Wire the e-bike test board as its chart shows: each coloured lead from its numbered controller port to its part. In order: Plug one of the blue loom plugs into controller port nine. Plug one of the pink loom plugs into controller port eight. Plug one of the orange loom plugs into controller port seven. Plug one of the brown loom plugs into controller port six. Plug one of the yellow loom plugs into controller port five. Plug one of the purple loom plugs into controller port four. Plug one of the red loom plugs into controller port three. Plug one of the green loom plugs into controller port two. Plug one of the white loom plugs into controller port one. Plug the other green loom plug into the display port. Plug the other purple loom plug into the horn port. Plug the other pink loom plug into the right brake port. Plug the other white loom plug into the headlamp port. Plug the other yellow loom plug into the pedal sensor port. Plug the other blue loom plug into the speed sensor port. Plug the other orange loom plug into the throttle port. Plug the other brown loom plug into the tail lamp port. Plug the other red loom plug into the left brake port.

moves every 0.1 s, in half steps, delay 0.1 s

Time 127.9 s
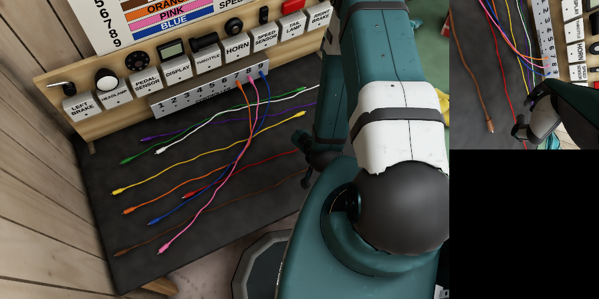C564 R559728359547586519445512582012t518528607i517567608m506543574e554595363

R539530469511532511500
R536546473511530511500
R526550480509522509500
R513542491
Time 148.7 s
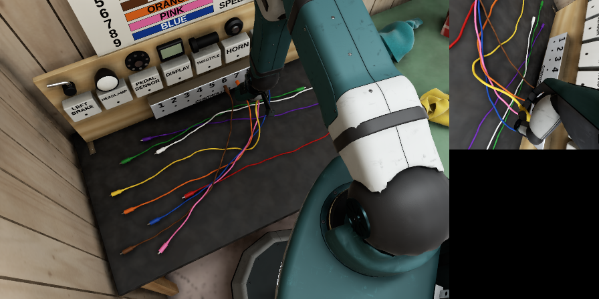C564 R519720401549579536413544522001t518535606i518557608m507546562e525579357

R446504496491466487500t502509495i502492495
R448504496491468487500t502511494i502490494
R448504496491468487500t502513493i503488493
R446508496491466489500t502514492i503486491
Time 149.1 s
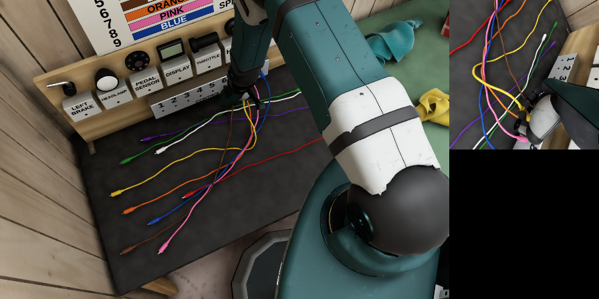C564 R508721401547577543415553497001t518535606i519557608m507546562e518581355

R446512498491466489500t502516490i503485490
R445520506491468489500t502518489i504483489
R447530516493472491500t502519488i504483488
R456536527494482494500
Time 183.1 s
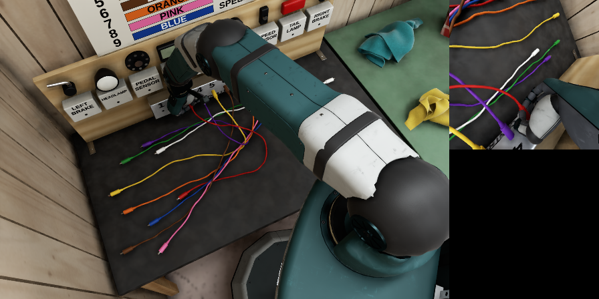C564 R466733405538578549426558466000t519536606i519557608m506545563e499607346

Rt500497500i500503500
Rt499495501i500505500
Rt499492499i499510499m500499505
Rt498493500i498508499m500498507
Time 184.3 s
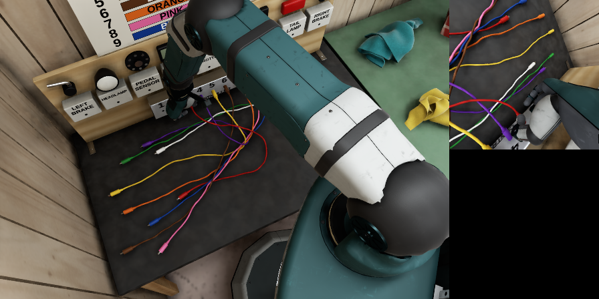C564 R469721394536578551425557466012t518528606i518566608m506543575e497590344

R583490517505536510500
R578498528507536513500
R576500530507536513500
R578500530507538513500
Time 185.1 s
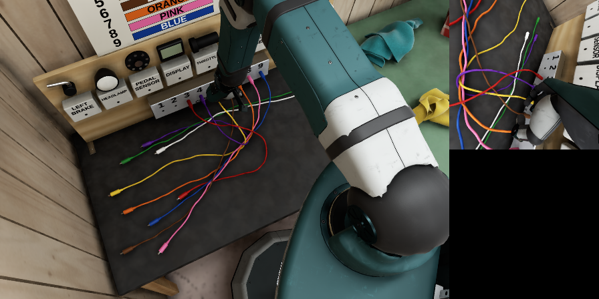C564 R501720402545581537411543515012t518528606i518566608m506544574e514581353

R578502530507536513500
R580500530509536513500
R580500530509534513500
R578502528509534513500
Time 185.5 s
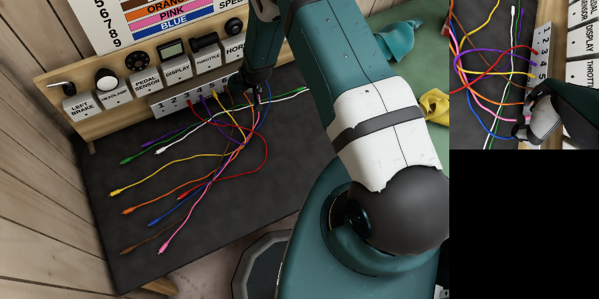C564 R516720408546584530415533540012t518528606i518566608m506544574e525581357

R578500530511534513500
R580500530511534513500
R582500531511536513500
R582502531511536513500
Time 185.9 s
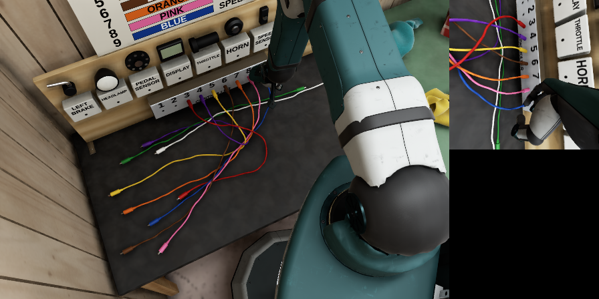C564 R532720414545586524425521563012t518528606i518566608m506544574e535582360

R582504531511534513500
R582510529513534513500
R582526531513534513500
R578546530513532513500
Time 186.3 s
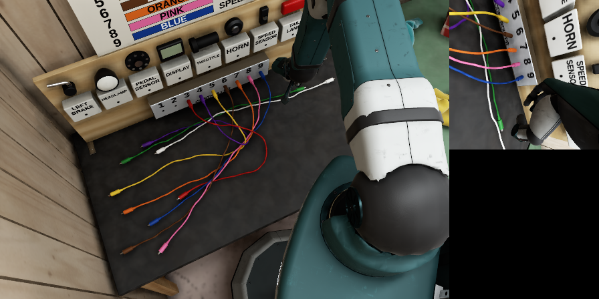C564 R547721419542588521439510579012t518528606i518566608m506544574e546586362

R560566527511524511500
R541576517507516507500
R519564510
R506542504
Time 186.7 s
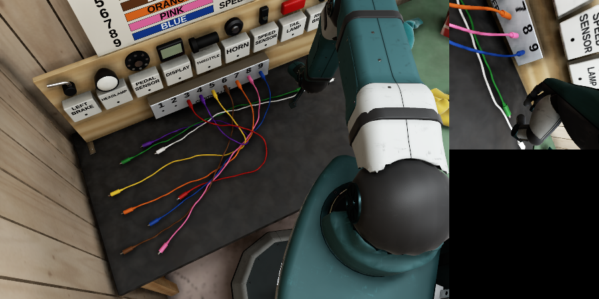C564 R560736425538590519455500589012t518528606i518566608m506544574e554601363

R500520502502500500500
R498508500
hold
hold
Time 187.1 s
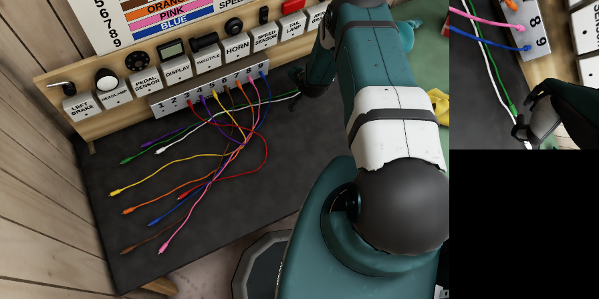C564 R560740425538590520455499589012t518528606i518566608m506544574e555607363

R491516509500496498500t500503500i500496500
R484532519498494498500t500504499i500496499m500500499
R487536515t500503500i500497500m500499500
R493530507t500505498i501496498m500500499
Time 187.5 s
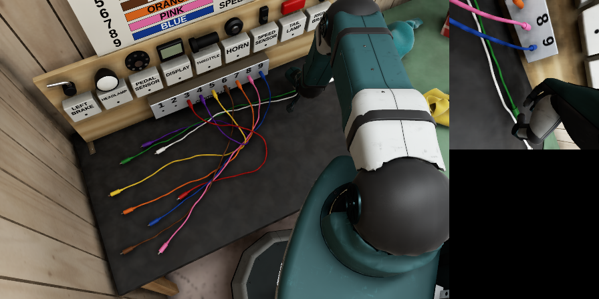C564 R559743427539590520453500588009t518530606i518564608m506544574e554611362

R496520506t500500501i500499501m500500501
R493508509502498500500t500502499i501496499m500500499
R493500511t500498501i500501501m500500501
R493500511
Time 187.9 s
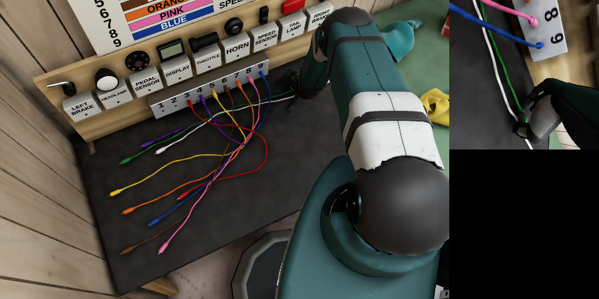C564 R557747429539590521452500588004t518533606i518561607m506543574e553617361

R495504508i499502501
R498508502
R498508500
R498506500
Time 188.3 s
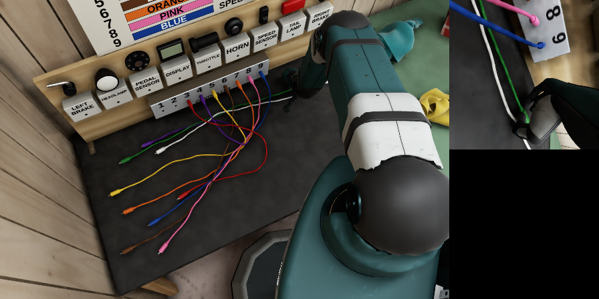C564 R557748430538590521452500588007t518531606i518562608m506543574e552618361

hold
hold
Rt500505500i500495500
hold
hold
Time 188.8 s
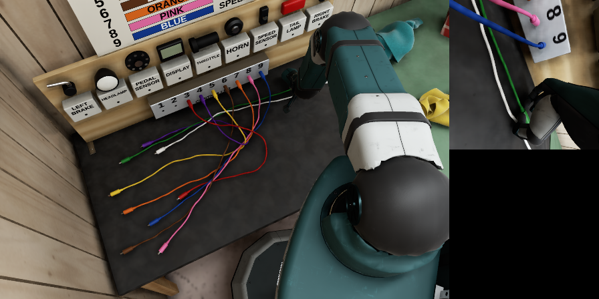C564 R556748431538590521452499588006t517531606i518562608m506543574e552619361

Ri501495500
Rt501501498i501497498m500500499
Rt502509495i502490495m500500497
Rt503517490i503484490
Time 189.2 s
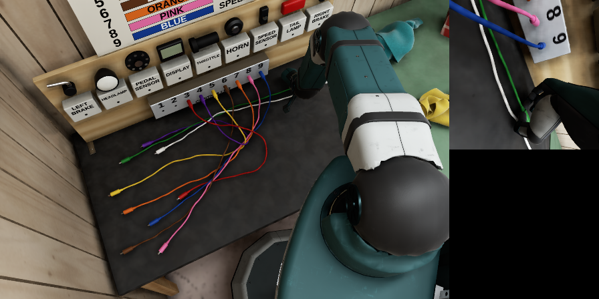C564 R556748431538590522452499588001t517534607i519558608m506543574e552619361

Rt503519489i503483490m500500497
Ri503483489m500500497
R500502498t503520488m500500497
R500498498i503482489m500500497
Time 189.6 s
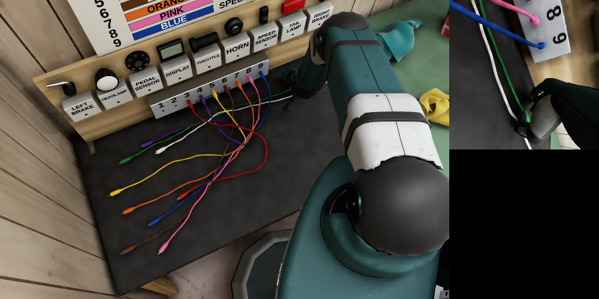C564 R556748431538590522452499588001t517534606i519557607m506543571e552619361

R500490498m500500497
R502480498t503519489i503483490m500500497
R502470500t502515492i502487492m500500497
R500468500t502511494i502490494m500500497
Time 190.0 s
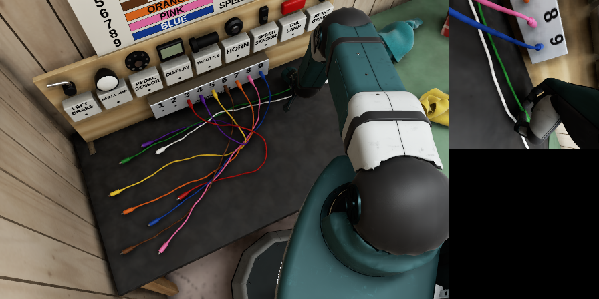C564 R556746430538590521452500588001t517534607i519556608m506543567e552616361

R500478500i502491495m500500497
Rt502510495m500501498
hold
hold
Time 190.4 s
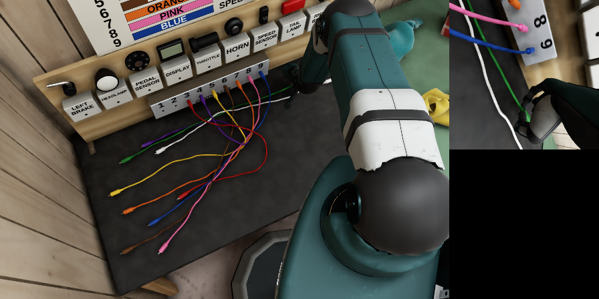C564 R556742430538590521452500588000t517535607i521556608m506544563e552612362

hold
R491472487498496498500
R482442474494492496500
R473418466494488494500t502511494i500490494m500501500
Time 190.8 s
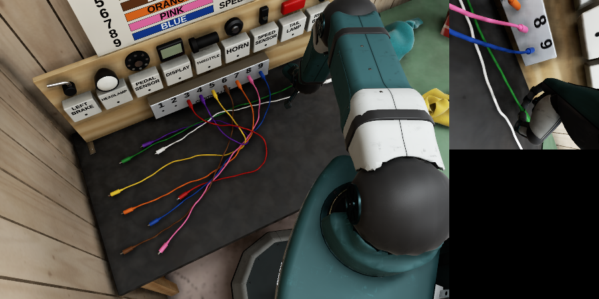C564 R556740429539590521451500587001t517535607i520556608m506544563e552609362

R467414457493486493500t502513493i501488493
R456418446491480491500t502515491i501487491
R447430440487476489500t502517490i503485490
R437450439487472487500t502519489i504484489
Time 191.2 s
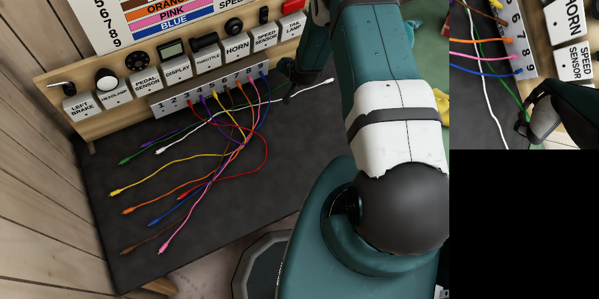C564 R549723421541589522442507581001t518535607i518556608m506545563e547589362

R428468442487468487500t503520488i503482487
R424484448487466487500
R421492456487466487500
R419498461487466489500t502519488
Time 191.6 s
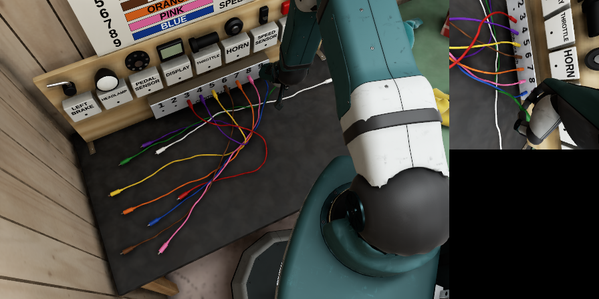C564 R535716409544587524427519566000t518535607i519556608m506545563e538577359

R419502465489466489500t501516491i504485490m500500499
R418506469489466489500t500513493i503487492
R418508471491466489500t500511494i502489493
R418510471491466489500t500509495i502491495
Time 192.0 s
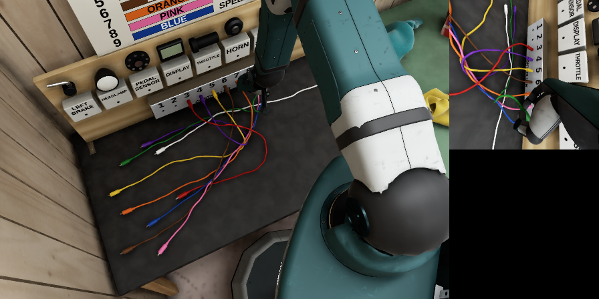C564 R519716402546585528416531544000t519535607i518556608m506545562e527576357

R418510471491466489500
R418508473491466489500
R418508471491464487500t501507497i501491494
R418510469493464489500
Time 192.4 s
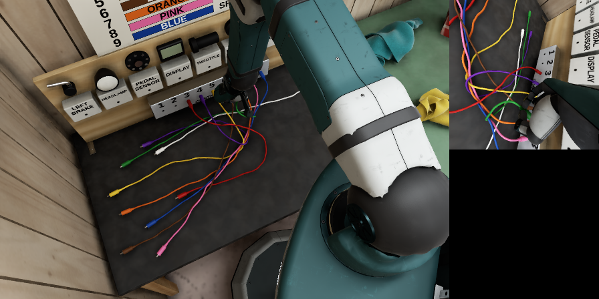C564 R503718397545583534411540520000t518536606i519556608m506545562e516577353

R416510469493466489500t501508496i501490493
R416508471493466489500t501510495i501488492m500500501
R418508471493466487500
R418512469493464487500
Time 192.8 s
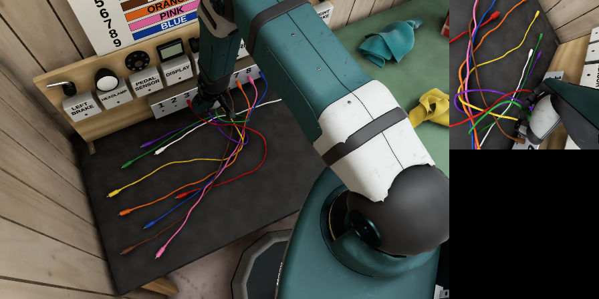C564 R486719392542581541413548495000t518536606i518556608m506545562e506580348

R418514471493466489500t501512494i502486490
R419522481493468489500t502514493i502485489
R424530494495472492500t502515492i502483488
R443538511496482494500t503517491i504482486
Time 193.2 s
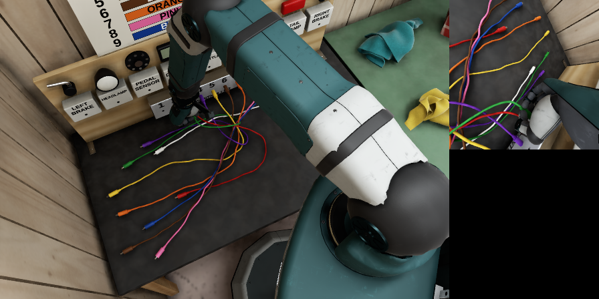C564 R469723387538580547421555472000t517537605i520556608m506545563e496586343

R462538525498492498500i504482486
R478534526500498500500t503519489i503483488
R484524523i504483488
R491514513
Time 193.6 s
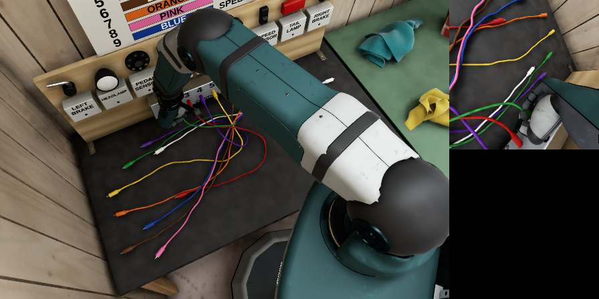C564 R461729391537579548426557464000t516537605i519555607m506545563e494599342

Ri503484489
Rt504513493i503487492m500500499
Rt503509496i502491495
R502498496t503506498i501494497
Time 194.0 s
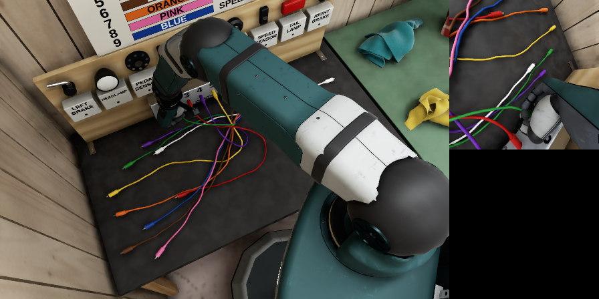C564 R459732393537579549426557464000t516539605i519553607m506545563e494602342

R507488483500498500500t502504499i501495498m500500501
R515476467t502505498i501494497m500499502
R521468458500498500500
R527466458500500500500t502507497i501493496m500499502
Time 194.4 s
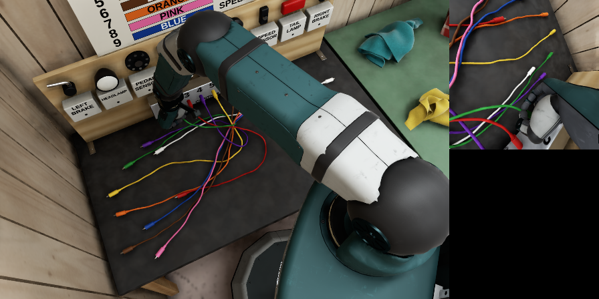C564 R460731391536579549426557464000t516538606i519553608m506545563e493597341

R544466473502510504500t502508496i502492495m500500502
R561468493503524508500
R571476512503532510500t502509496i502491495m500500502
R574484522503536510500t502509495i501491494
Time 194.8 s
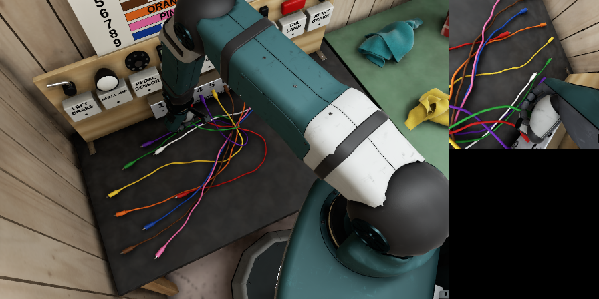C564 R468724384537579549423555468000t517538606i520553609m506544565e495585342

R574492526503536510500t502510495i500490494
R574498528505536510500i499490493
R574500528505536512500t502509495i499491494m500501498
R574500528505538512500
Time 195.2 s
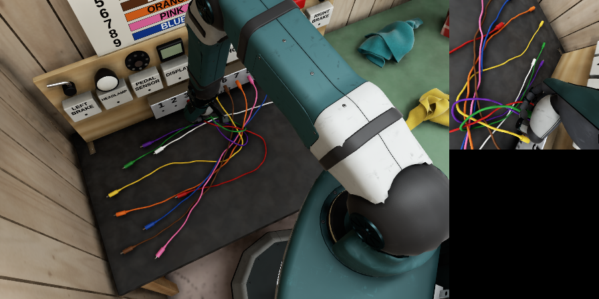C564 R482721388542581541414550490000t516539606i521553608m506544566e504580347

R572500528505538512500m500500497
R574500528507536513500m500500498
R574500526507536513500
R574498526507536513500
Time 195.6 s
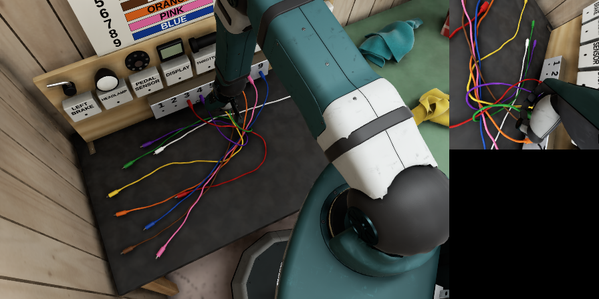C564 R499721393545584531411540519000t517539606i519553609m506545564e513579352

R574498526505536512500
R574500528507536513500
R576502526507536513500
R576502526507536513500t502511494i502489493
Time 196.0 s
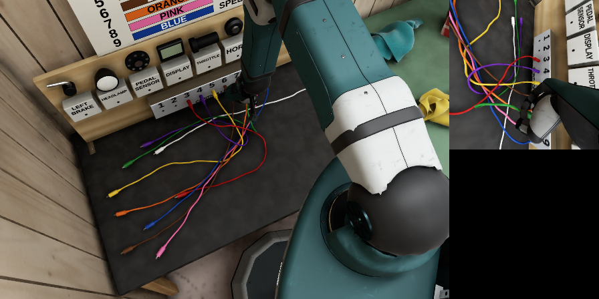C564 R514721398544587523416531544000t517539606i519553609m506545563e523579356

R576502526507536513500t502510495i502490494
R576504526509536513500
R576506526509534513500
R576506526509534513500
